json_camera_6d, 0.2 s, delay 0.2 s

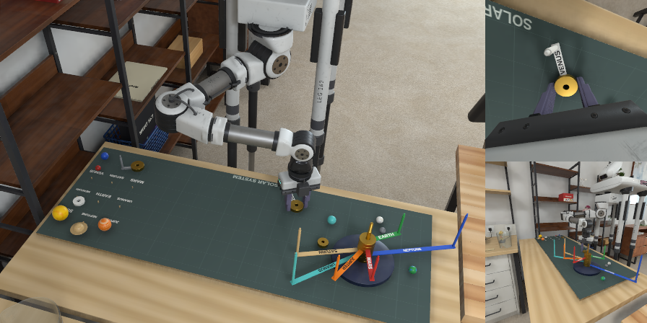R 157 126 1462, 0 75 66, 97 -16 18, 41. Base. Camera 1086, 0 -75 -66
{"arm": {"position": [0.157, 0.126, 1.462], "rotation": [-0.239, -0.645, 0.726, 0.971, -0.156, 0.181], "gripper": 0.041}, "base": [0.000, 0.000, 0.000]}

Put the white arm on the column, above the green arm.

{"arm": {"position": [0.157, 0.123, 1.458], "rotation": [-0.239, -0.645, 0.726, 0.971, -0.156, 0.181], "gripper": 0.032}, "base": [0.000, 0.000, 0.000]}
